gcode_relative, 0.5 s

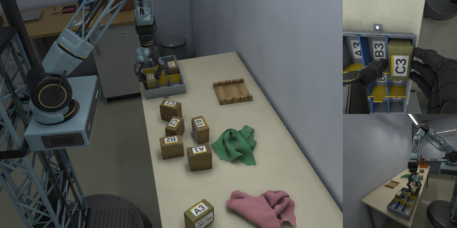R 369 494 99, -3 0 -100, -99 -12 3, 48, tips 0 -37 176, 30 34 178, 0 34 178, -30 34 178. Camera 502 -1017 1019, -3 79 -61, 100 -4 -9

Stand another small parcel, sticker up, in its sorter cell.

G91 G1 X0.3 Y0.0 Z1.9 A0.0 B0.0 C0.0 S50.4
M100 (thumb) 0.0 -6.0 0.4
M100 (index) 0.0 4.1 0.7
M100 (middle) 0.0 2.7 0.4
M100 (ring) 0.0 4.1 0.8
